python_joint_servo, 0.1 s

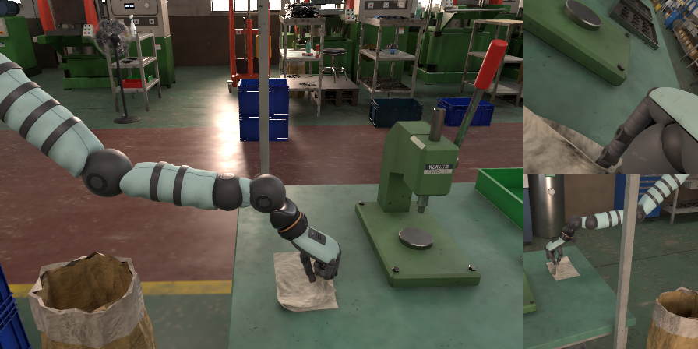R joints 7 39 52 2 -54 0, 700 -80 850, 1 0 -100, 99 -16 1, 0, tips 14 31 124, 20 43 123, 5 44 68, -12 42 60, -27 39 55. Torso joints 313. Base. Camera 569 -749 1409, 1 91 -42, 100 -1 -1
arm.servo_j([0.123, 0.674, 0.915, 0.042, -0.937, 0.000])
arm.gripper.move(0.000)
arm.move_thumb(0.014, 0.031, 0.124)
arm.move_index(0.020, 0.043, 0.123)
arm.move_middle(0.005, 0.044, 0.068)
arm.move_ring(-0.012, 0.042, 0.060)
arm.move_little(-0.027, 0.039, 0.055)
torso.move(0.313)
base.move(0.000, 0.000, 0.000)

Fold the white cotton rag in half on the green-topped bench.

arm.servo_j([0.147, 0.674, 0.888, -0.032, -0.890, 0.009])
arm.move_thumb(0.016, 0.037, 0.123)
arm.move_index(0.020, 0.041, 0.122)
arm.move_middle(0.005, 0.044, 0.067)
arm.move_ring(-0.011, 0.041, 0.059)
arm.move_little(-0.027, 0.039, 0.054)
